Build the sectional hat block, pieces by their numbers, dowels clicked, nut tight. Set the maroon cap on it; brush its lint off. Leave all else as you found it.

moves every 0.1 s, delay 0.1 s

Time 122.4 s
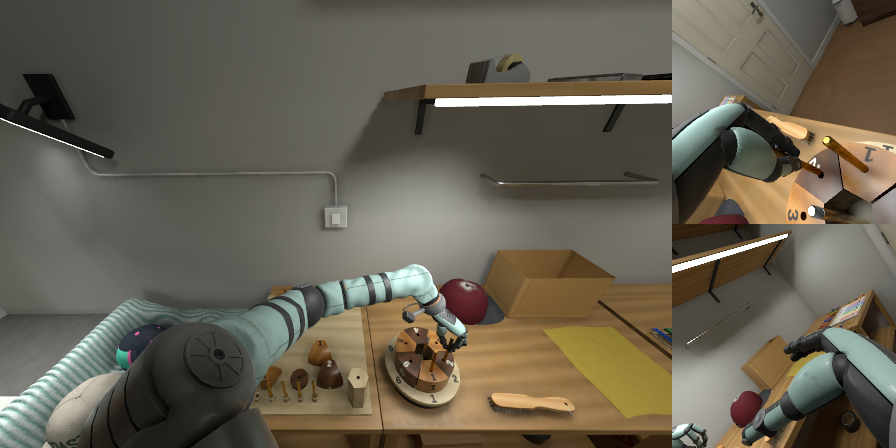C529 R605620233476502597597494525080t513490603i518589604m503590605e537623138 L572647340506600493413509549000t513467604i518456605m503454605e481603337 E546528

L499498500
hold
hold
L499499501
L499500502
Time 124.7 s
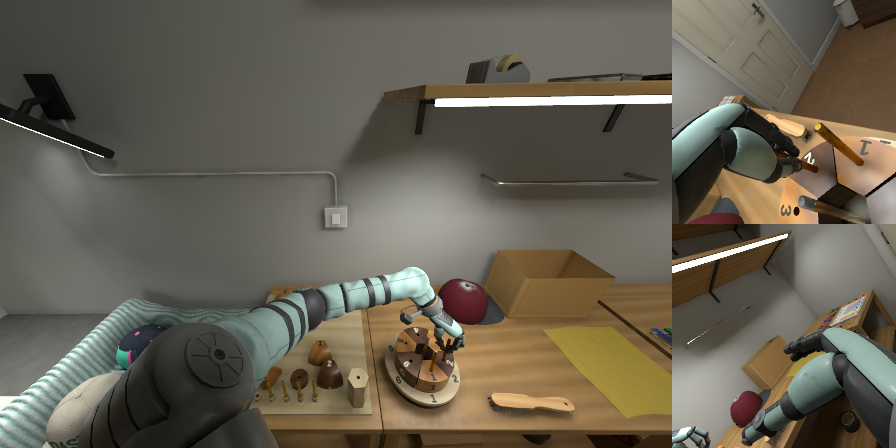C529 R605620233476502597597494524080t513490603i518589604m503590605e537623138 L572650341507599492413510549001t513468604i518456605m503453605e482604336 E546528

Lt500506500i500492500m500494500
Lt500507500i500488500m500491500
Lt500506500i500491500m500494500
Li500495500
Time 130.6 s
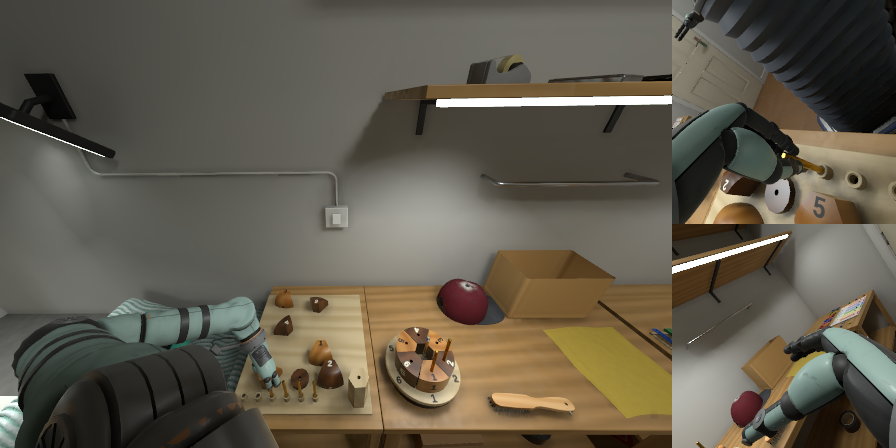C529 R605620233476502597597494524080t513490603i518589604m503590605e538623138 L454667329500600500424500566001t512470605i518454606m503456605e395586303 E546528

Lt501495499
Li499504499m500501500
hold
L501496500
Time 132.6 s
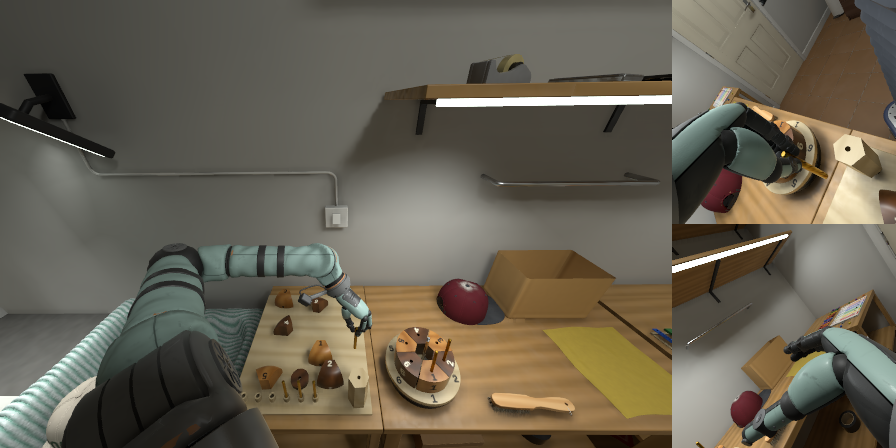C529 R605620233476502597597494524080t513490603i518589604m503590605e537623138 L515629342502600499409502542001t512468605i518454606m504455605e424576338 E546528

L564486512500492498500
L564487512501492498500
L563489512501491499500t503495499
L562493512501491499500
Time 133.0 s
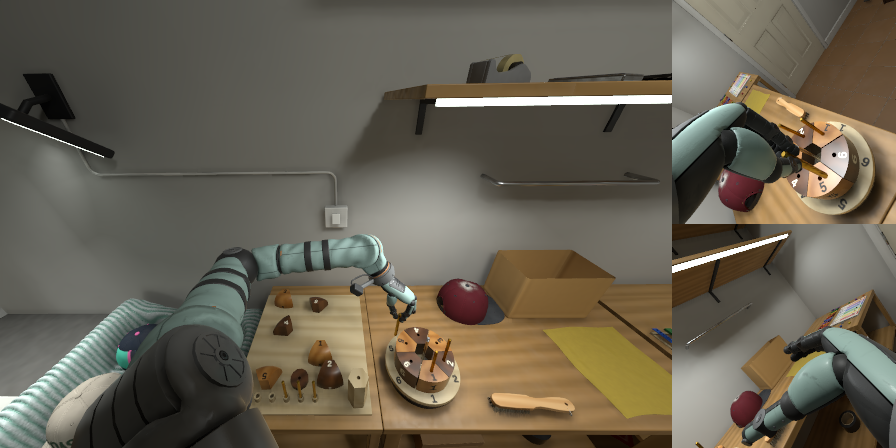C529 R605620233476502597597494524080t513490603i518589604m503590605e537623138 L542624347503600500405503530001t512468605i518454606m504455605e448584346 E546528

L556509510501492498500
L547526508501493498500
L534528506501495499500
L521521504501497499500
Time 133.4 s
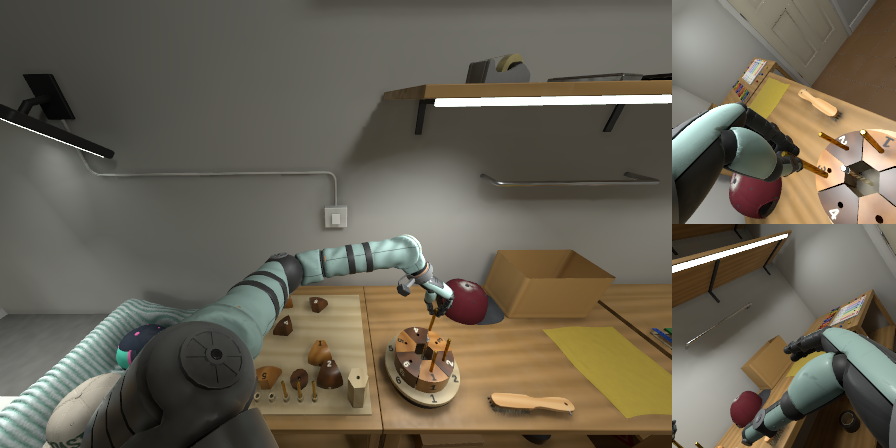C529 R605620233476502597597494524080t513490603i518589604m503590605e537623138 L566629352503600500402503519001t513468605i518454606m504455605e471589346 E546528

L510511502
Lt500496498
hold
hold
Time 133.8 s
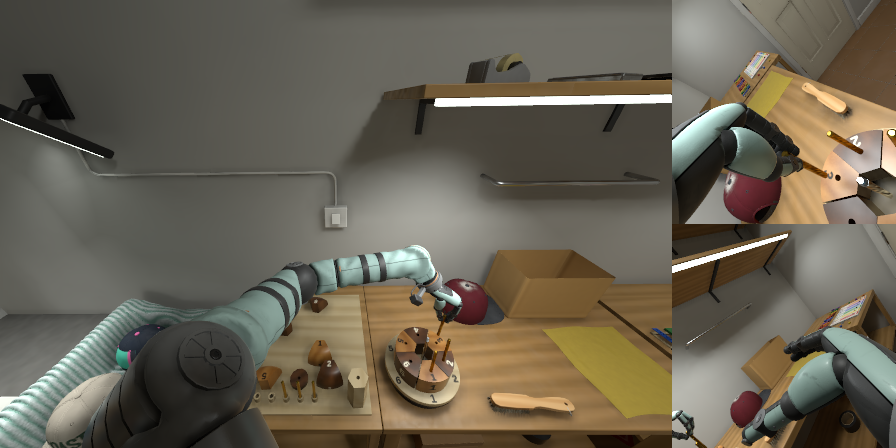C529 R605620233476502597597494525080t513490603i518589604m503590605e537622138 L572635353504600500401504517001t513468605i518454606m504455605e477593344 E546528

L500499499501500500500
hold
L499499500499500499500
L498501500495500496500
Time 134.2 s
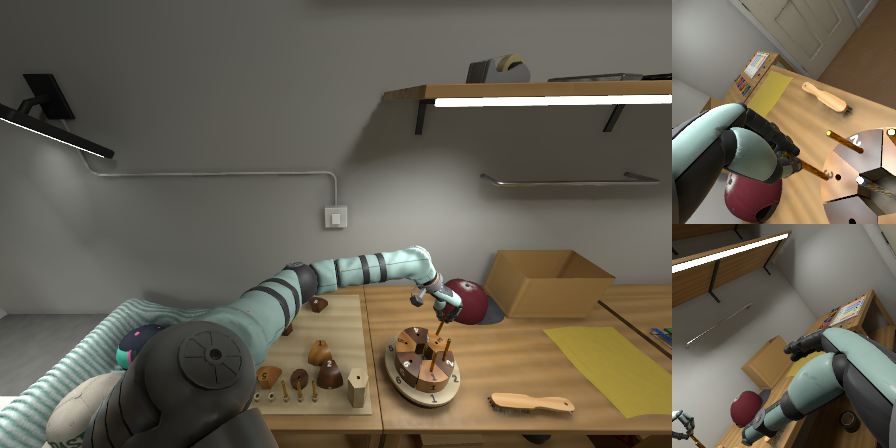C529 R605620233476502597597494524080t513490603i518589604m503590605e537623138 L573635353504600501401504516001t513468604i518455606m504455605e477593344 E546528

L498505500494500496500
L498508500496500498500
L499507500
L499502499500500499500
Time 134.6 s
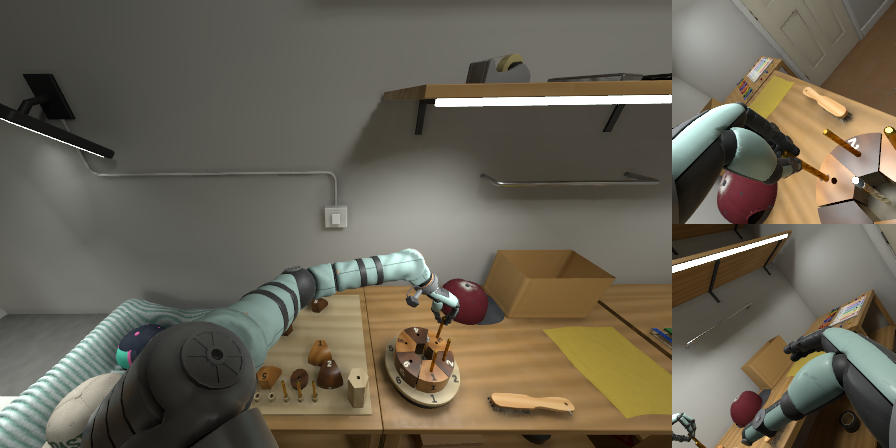C529 R605620233476502597597494524080t513490603i518589604m503590605e537623138 L572638353508600494402509516001t513468604i518455606m504455605e476595342 E546528

hold
hold
hold
hold
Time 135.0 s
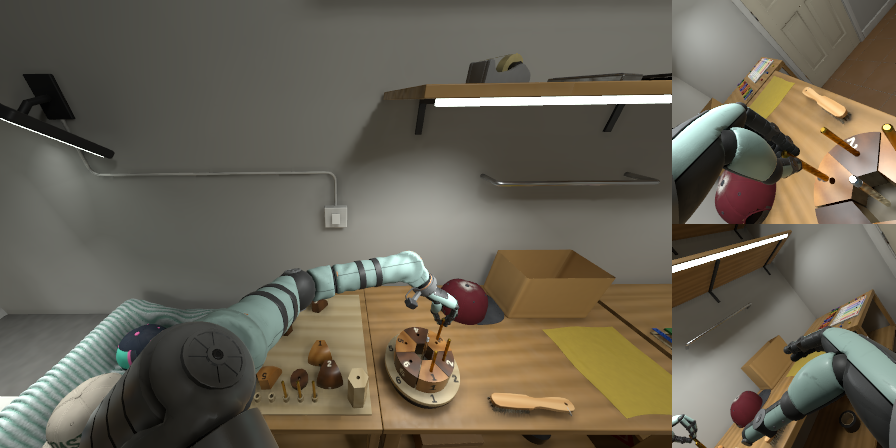C529 R605620233476502597597494525080t513490603i518589604m503590605e537623138 L572639353509599494402510516001t513468604i518455606m504455605e476596342 E546528

hold
L498498499
hold
hold
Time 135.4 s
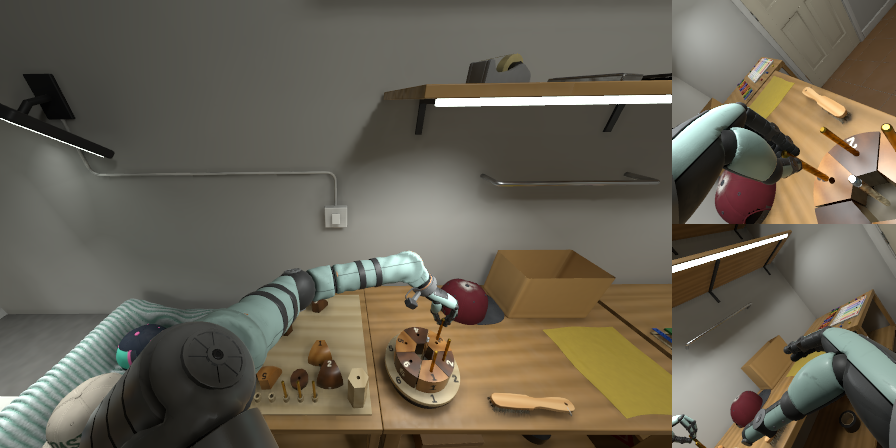C529 R605620233476502597597494525080t513490603i518589604m503590605e537623138 L572639353509599494402510516001t513468604i518455606m504455605e476596342 E546528

hold
L500501498
L501504498
L500504499
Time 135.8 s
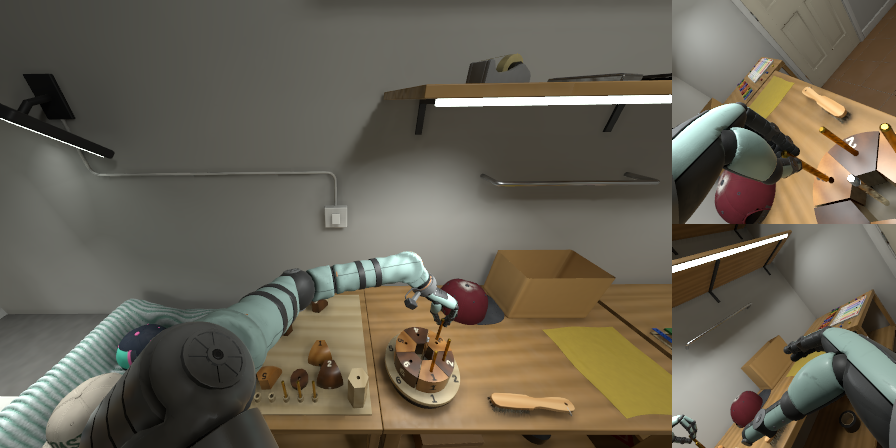C529 R605620233476502597597494525080t513490603i518589604m503590605e537623138 L572639353509599494402510516001t513468604i518455606m504455605e476596342 E546528

L500504499
hold
hold
hold
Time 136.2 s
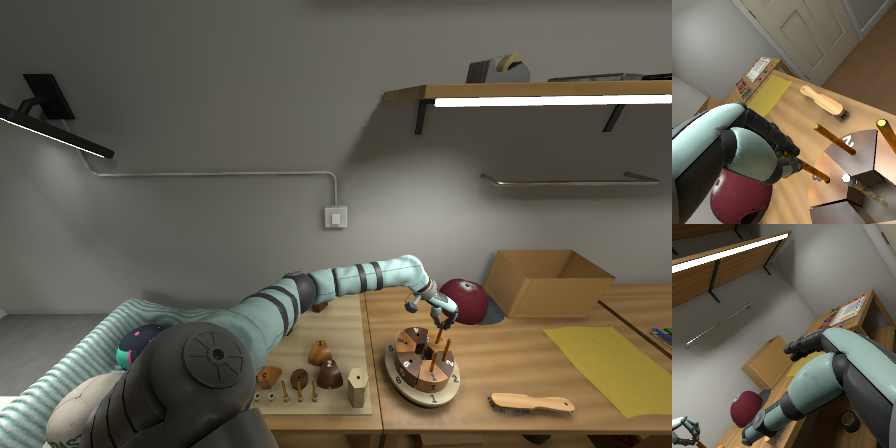C529 R605620233476502597597494524080t513490603i518589604m503590605e537623138 L572642353509599494402510516001t513468604i518455606m504455605e476598341 E546528

L499498500
L499499500
L499502500
L499505500
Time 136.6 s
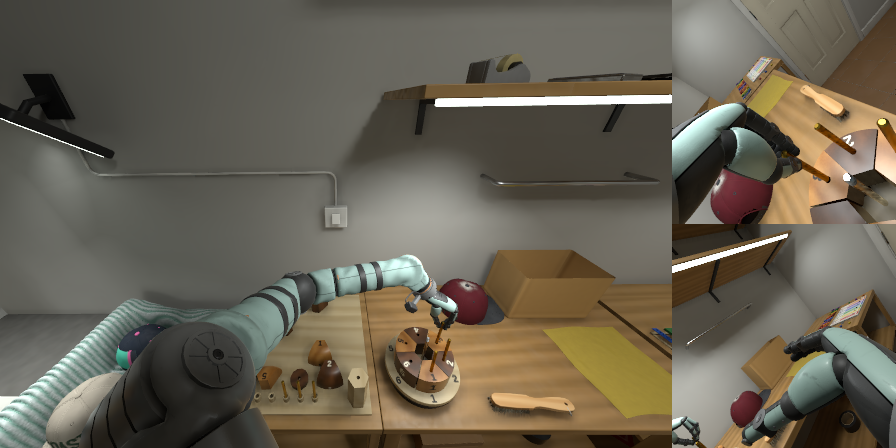C529 R605620233476502597597494525080t513490603i518589604m503590605e537623138 L572642353509599494402510516001t513468604i518455606m504455605e476598341 E546528

L499506499
L499506499
hold
hold
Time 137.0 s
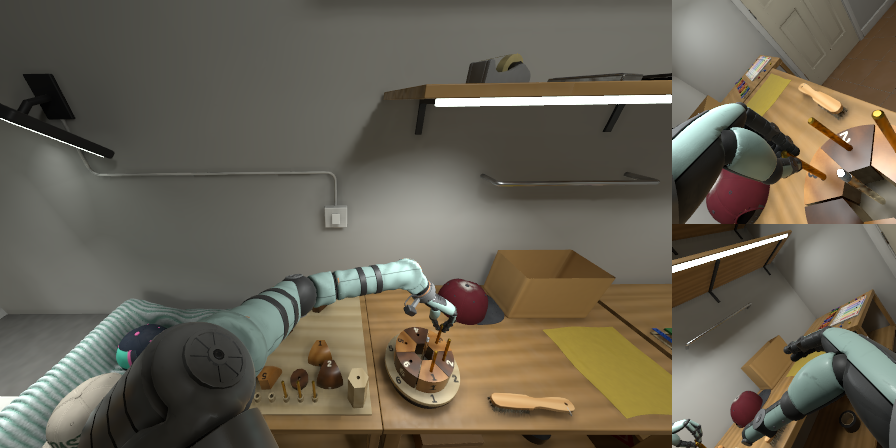C529 R605620233476502597597494524080t513490603i518589604m503590605e537623138 L572645353509599494402510516001t513468604i518455606m504455605e477599340 E546528

Lt501497500i500503499
Lt500499500i500501500
Lt500501500i500499500m500499500
Li500499500m500498500
Lt500502500i500498500m500497500
Lt500503500i500497500m500497500
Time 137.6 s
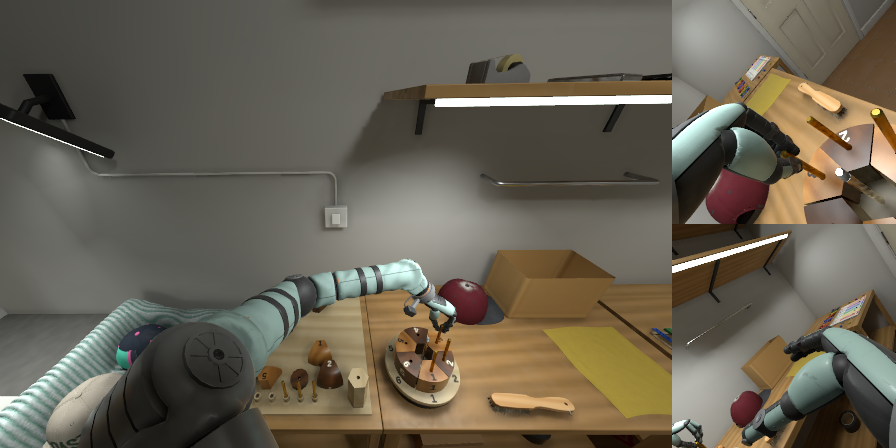C529 R605620233476502597597494524080t513490603i518589604m503590605e537623138 L572645353509599494402510516002t512469604i518454606m504455605e477599340 E546528

Lt500506500i500492499m500493500
Li500492499m500493500
Lm500494501
Li500497500
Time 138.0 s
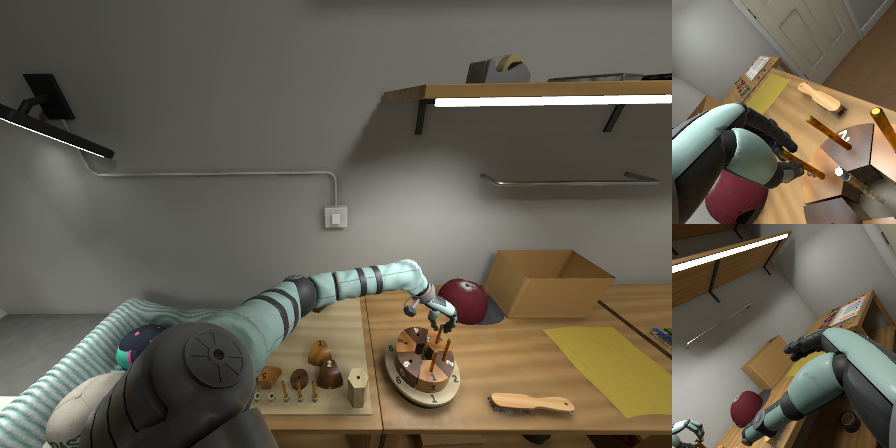C529 R605620233476502597597494524080t513490603i518589604m503590605e537623138 L572645353509599494402510516013t512474604i518448605m504448604e477599340 E546528

hold
hold
L499486499t500503500i500499500m500498500
L495475498
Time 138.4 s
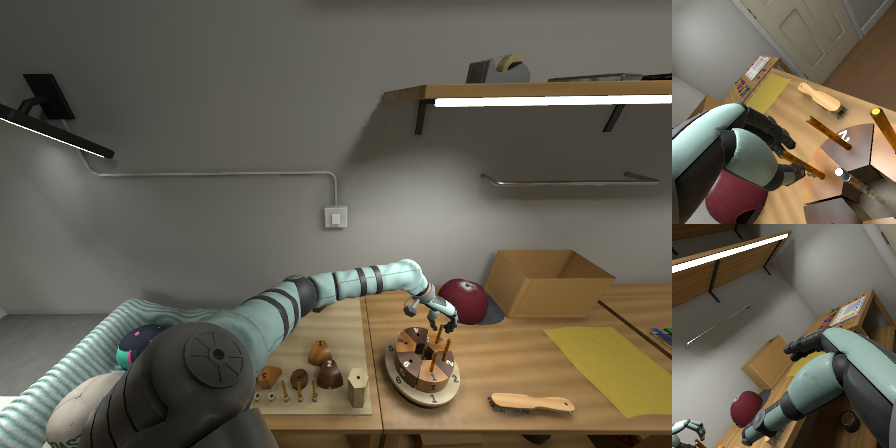C529 R605620233476502597597494524080t513490603i518589604m503590605e537623138 L572645353509599494402510516017t512475604i518445605m504446605e477599340 E546528

L477476495500503501500
L458483490500506501500
L445496487500508501500
L439507486500509501500
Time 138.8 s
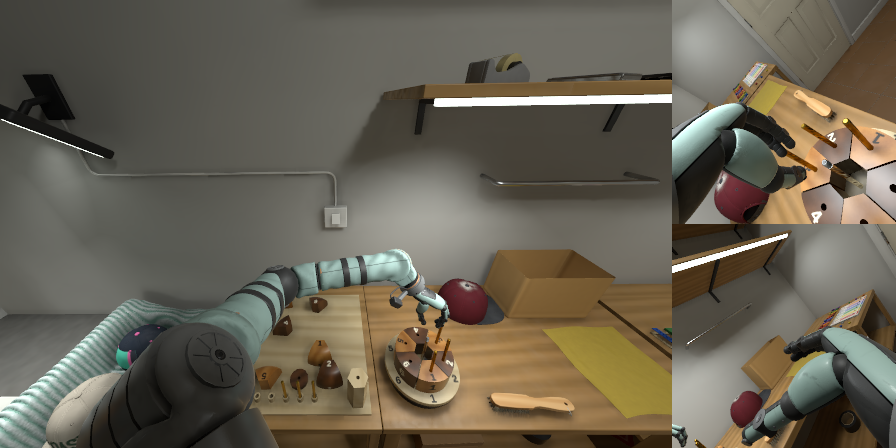C529 R605620233476502597597494525080t513490603i518589604m503590605e536623138 L560636350508600495403509522021t512478604i518444605m504444605e466595344 E546528

L439511486501509501500e447500492
L440512486501509502500e448497489
L439512485500509502500
L440512485500509502500
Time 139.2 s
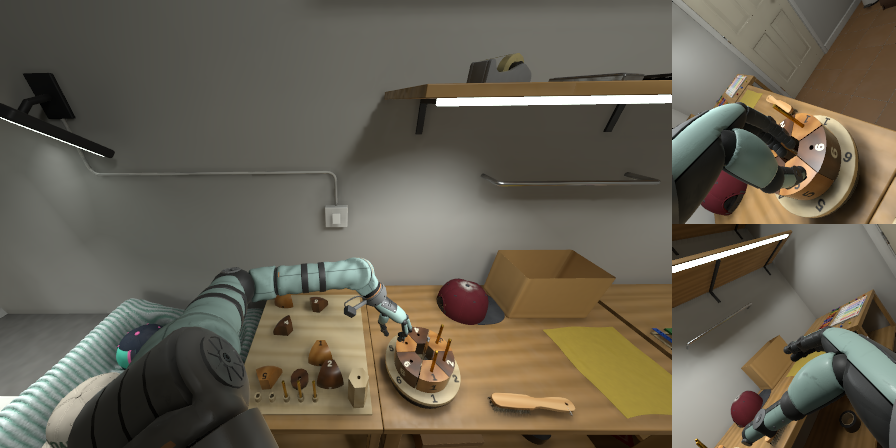C529 R605620233476502597597494525080t513490603i518589604m503590605e537622138 L533641344506600496406507534021t512478604i518444605m504444605e443594341 E546528

L440512486501509502500
L439512486501509502500
L439512485500509502500
L439512485500509502500
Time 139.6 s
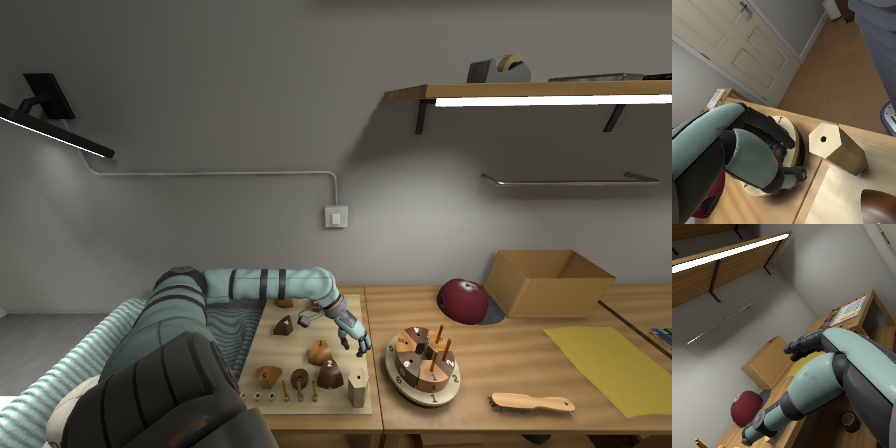C529 R605620233475502597597494525080t513490603i518589604m503590605e537622138 L506647338503600497412504547021t512478604i518444605m504444605e421587333 E546528

L439512486501509502500
L440512486501509501500
L442512486501509501500e474482475
L445512487501508502500e477486475
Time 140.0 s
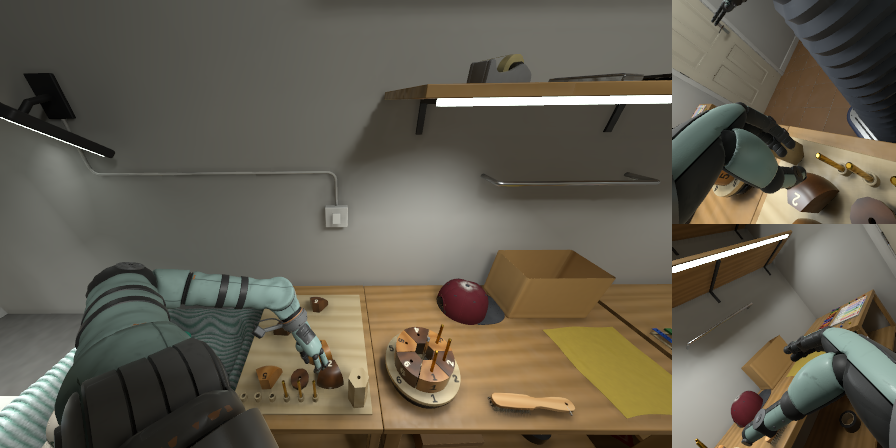C529 R605620233476502597597494525080t513490603i518589604m503590605e537623138 L480653332502600498419503558021t512478604i518444605m504444605e406576323 E546528

L457513490501506502500
L473513494501504501500
L487507497500502501500
L497501499500501501500
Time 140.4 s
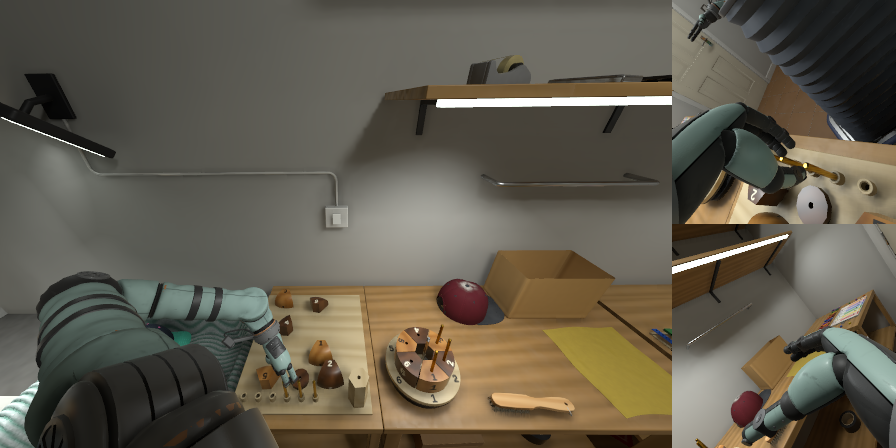C529 R605620233476502597597494525080t513490603i518589604m503590605e538623139 L464658329501600499424501564021t512478604i518444605m504444605e399573314 E546528

L500499500
hold
L501501500
L502509501
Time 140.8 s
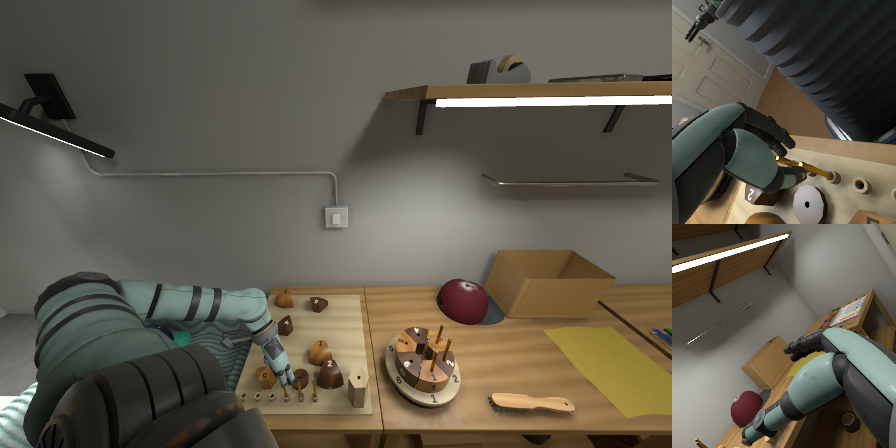C529 R605620233476502597597494524080t513490603i518589604m503590605e537623138 L463659328500600499424500565021t512478604i518444605m504444605e398573314 E546528

L502517502501500500500
L502517502
L501513501
L501507500
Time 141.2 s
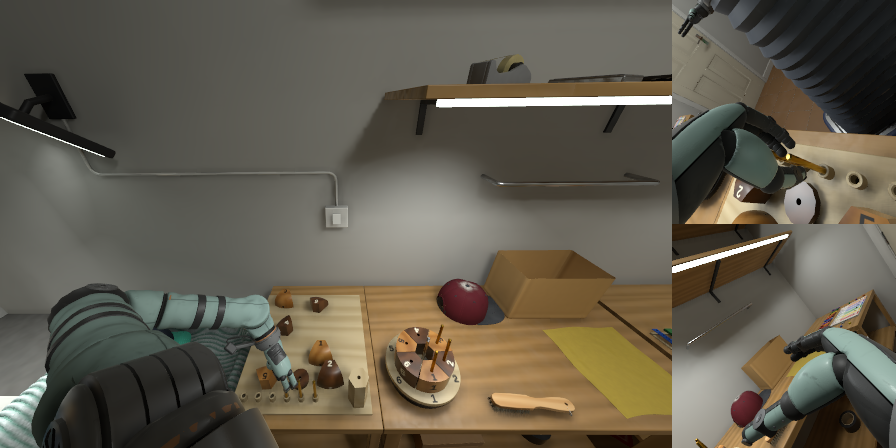C529 R605620233476502597597494524080t513490603i518589604m503590605e537623138 L464666329500600500424500565021t512478604i518444605m504444605e399579314 E546528

hold
hold
Lt500497500i499502500m500503500
Lt500495500i499505500m500505500
Lm500505500
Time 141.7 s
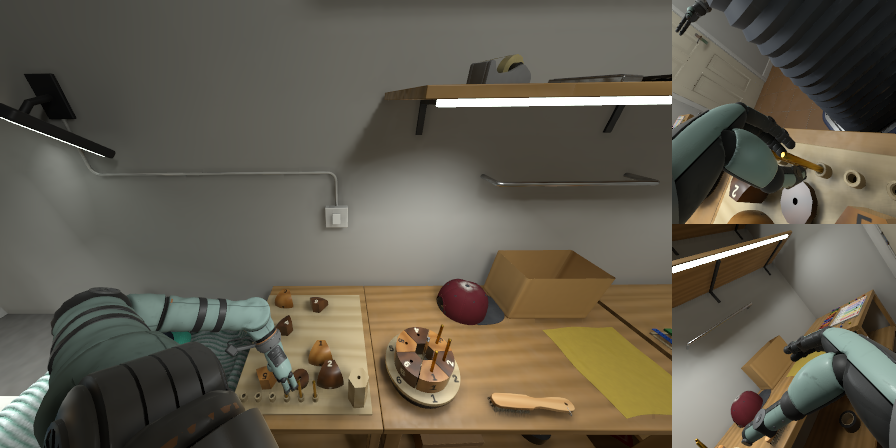C529 R605620233476502597597494524080t513490603i518589604m503590605e537623138 L464667329500600500424500565019t512477604i518445605m504445605e400581313 E546528

Lt500496500i500505500m500505500
Lt500496500i500505500m500505500
Lt500496500i500505500m500505500
Lt500496500i500505500m500506500
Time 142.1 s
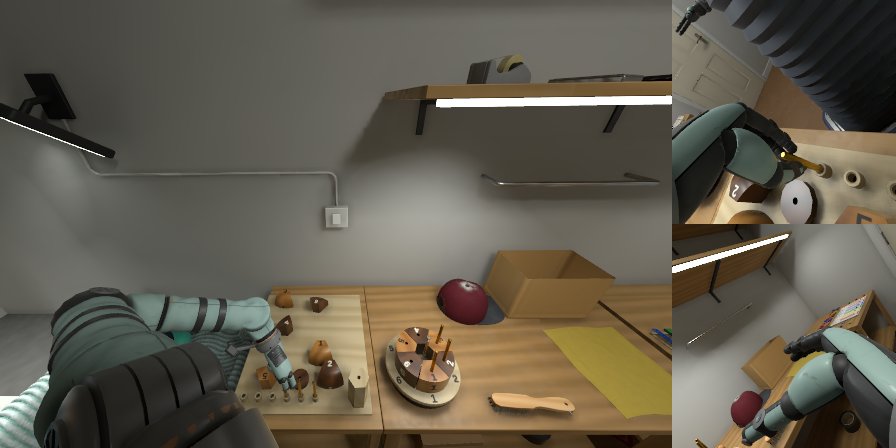C529 R605620233476502597597494524080t513490603i518589604m503590605e537623138 L464667329500600500424500565008t512472604i517451605m504451606e400581313 E546528

Lt500496500i500506500m500506500
Lt500496500i500506500
Lt501497499i500503499m500500499
Lt501496498i500502498
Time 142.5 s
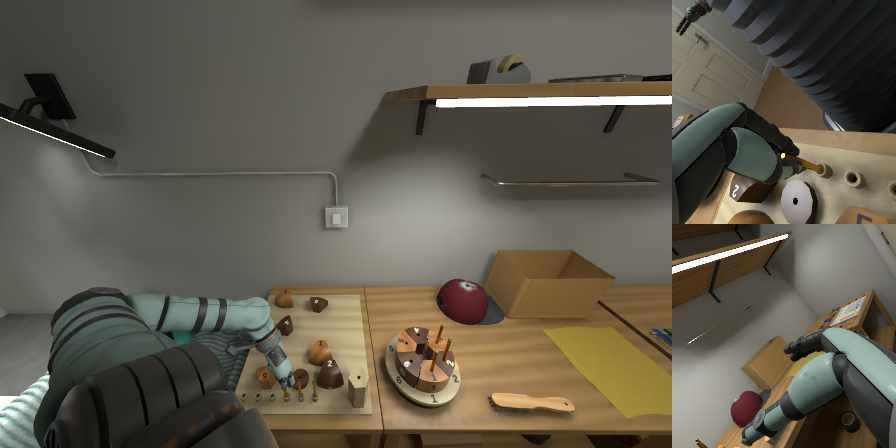C529 R605620233476502597597494524080t513490603i518589604m503590605e537623139 L464667329500600500424500565001t512470605i518455606m504457606e400581313 E546528

hold
hold
hold
hold
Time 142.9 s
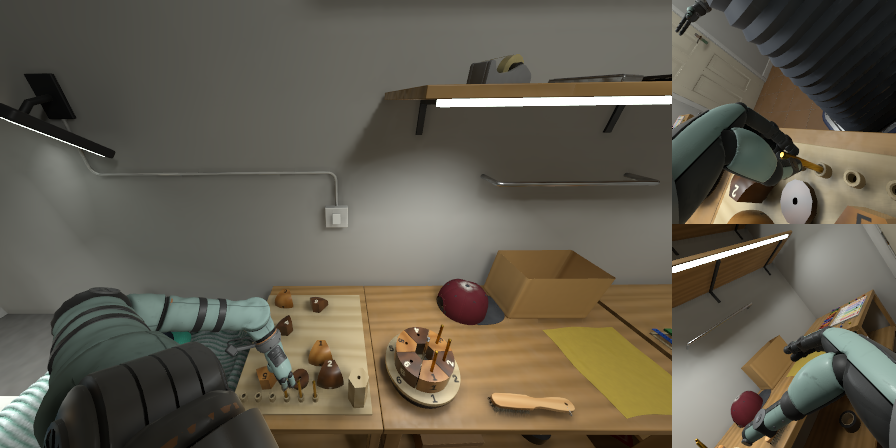C529 R605620233476502597597494524080t513490603i518589604m503590605e537623138 L464667329500600500424500565001t512469604i518454605m504455605e400581313 E546528

hold
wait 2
L502499500
Lt501498500m500501500
hold
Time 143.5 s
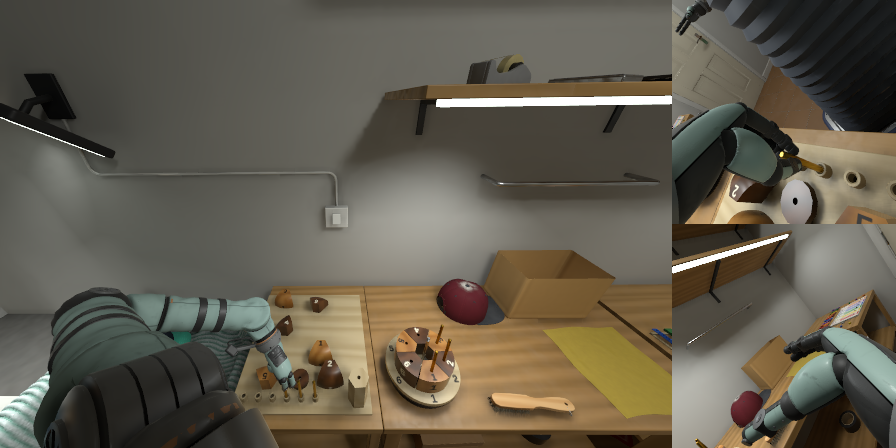C529 R605620233476502597597494524080t513490603i518589604m503590605e537623138 L464667329500600500424500565001t513469604i518454605m504455605e400581313 E546528

L501498500
hold
L501492500
L501480500
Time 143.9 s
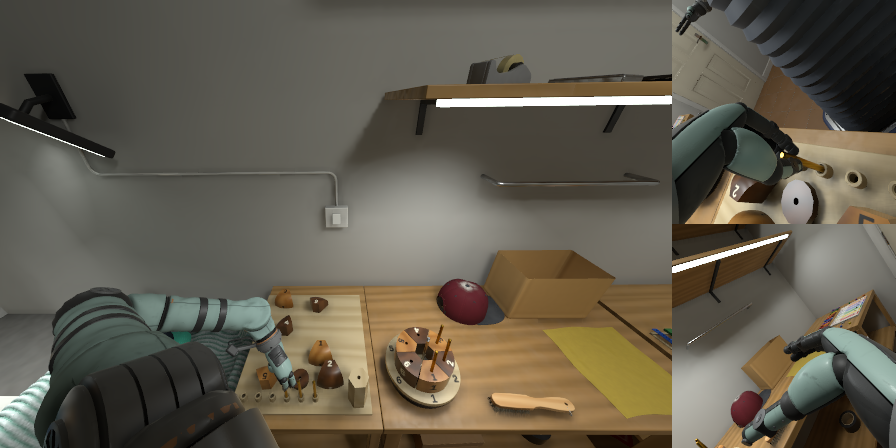C529 R605620233476502597597494524080t513490603i518589604m503590605e537623138 L464667329500600500424500565002t513469604i518454605m504455605e400581313 E546528

L504465501
L509451502
L519447505500499500500
L532452509e513470518
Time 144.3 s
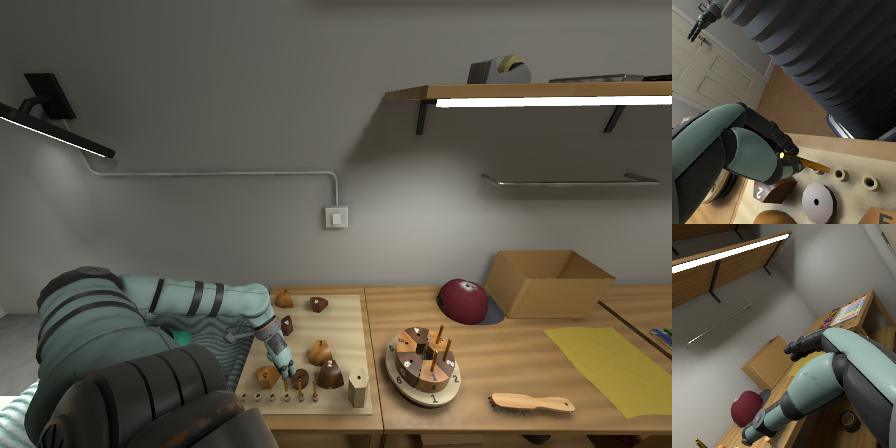C529 R605620233476502597597494524080t513490603i518589604m503590605e538623138 L466653330500600501424500565002t513469604i518454605m504455605e399569315 E546528

L543466513499498499500e521482526
Re500500499 L550483516499497499500e525509528
L555493519499496499500e526535525
L559496520499496498500
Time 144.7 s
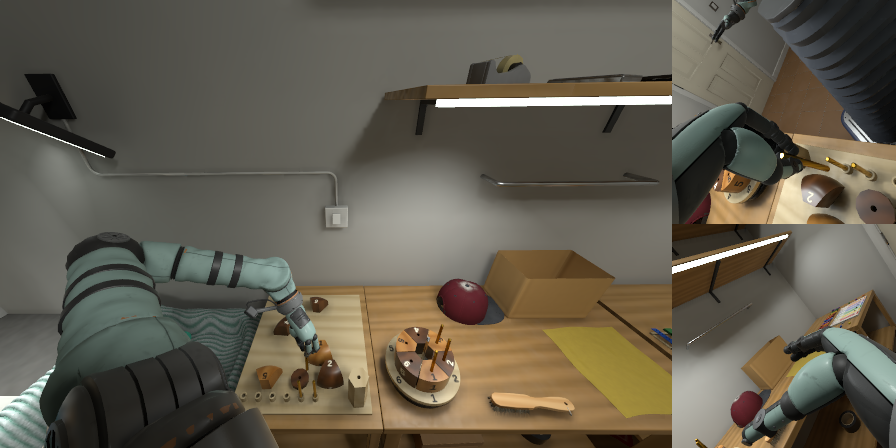C529 R605620233476502597597494524080t513490603i518589604m503590605e537623139 L483638335500600500422500562002t513469604i518454605m504455605e407562326 E546528

L561497519500496498500
L562496518500496499500
L562496518500497499500
L562496518501497499500t500497499i500503499m500502499
